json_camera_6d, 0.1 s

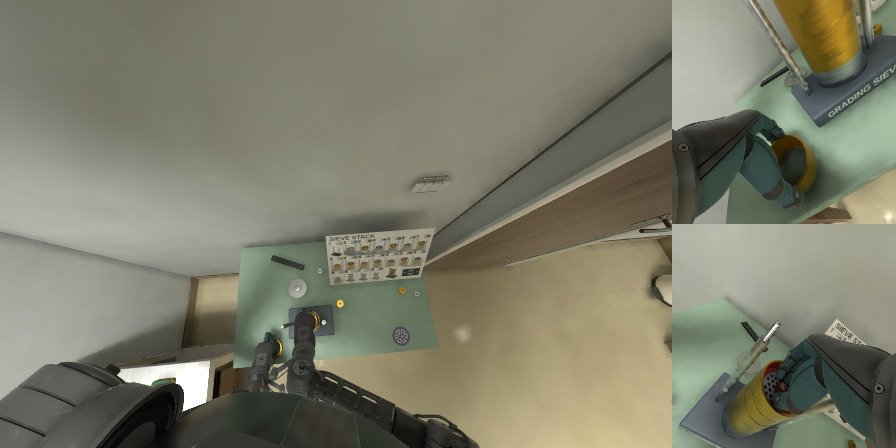R -109 355 798, 4 29 96, -9 -95 29, 19, tips 15 30 124, 24 64 125, 7 64 125, -10 41 62. L -263 513 915, -7 37 93, 9 93 -36, 75, tips 15 -2 124, 24 -92 126, 6 -92 125, -10 -42 56. Base. Head 14 69. Camera 1847, 0 -36 -93
{"right": {"position": [-0.109, 0.355, 0.798], "rotation": [-0.996, 0.092, 0.009, -0.085, -0.953, 0.290], "gripper": 0.019, "thumb": [0.015, 0.030, 0.124], "index": [0.024, 0.064, 0.125], "middle": [0.007, 0.064, 0.125], "ring": [-0.010, 0.041, 0.062]}, "left": {"position": [-0.263, 0.513, 0.915], "rotation": [0.993, -0.061, 0.103, 0.095, 0.927, -0.363], "gripper": 0.075, "thumb": [0.015, -0.002, 0.124], "index": [0.024, -0.092, 0.126], "middle": [0.006, -0.092, 0.125], "ring": [-0.010, -0.042, 0.056]}, "base": [0.000, 0.000, 0.000], "head": [0.248, 1.200]}

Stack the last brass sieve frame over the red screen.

{"right": {"position": [-0.109, 0.356, 0.797], "rotation": [-0.996, 0.092, 0.011, -0.085, -0.953, 0.290], "gripper": 0.022, "thumb": [0.015, 0.026, 0.125], "index": [0.024, 0.064, 0.125], "middle": [0.007, 0.064, 0.125], "ring": [-0.010, 0.041, 0.066]}, "left": {"position": [-0.263, 0.513, 0.915], "rotation": [0.993, -0.061, 0.103, 0.095, 0.927, -0.364], "gripper": 0.060, "thumb": [0.016, -0.022, 0.124], "index": [0.024, -0.083, 0.127], "middle": [0.006, -0.081, 0.124], "ring": [-0.010, -0.042, 0.056]}, "base": [0.000, 0.000, 0.000], "head": [0.248, 1.200]}
